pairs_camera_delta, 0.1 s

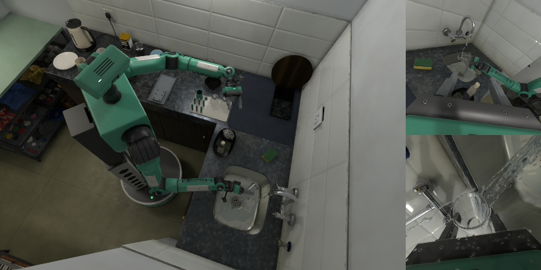R 295 361 1314, 94 29 20, -22 4 98, 59. L 193 -167 1246, 16 98 -8, -90 11 -42, 68. Base. Camera 2223, 4 -42 -91

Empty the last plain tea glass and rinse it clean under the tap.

R: position x=+3 y=-3 z=-9 rotation rx=+10.4 ry=+7.0 rz=+2.2 grip=-10 | L: position x=+0 y=+0 z=+0 | base forward=+0 left=+0 turn_left=+0.0
